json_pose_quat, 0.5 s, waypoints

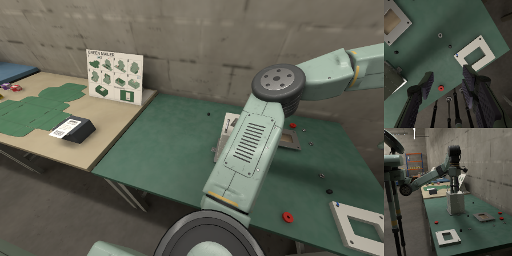R 564 -414 293, 0 0 -100, -63 -78 -1, 49. Base. Camera 233 23 570, 67 20 -71, 28 -96 0
{"arm": {"position": [0.564, -0.414, 0.293], "rotation": [0.002, -0.943, 0.334, -0.002], "gripper": 0.049}, "base": [0.000, 0.000, 0.000]}

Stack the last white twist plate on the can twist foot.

{"arm": {"position": [0.457, -0.479, 0.279], "rotation": [-0.001, -0.778, 0.628, -0.003]}}
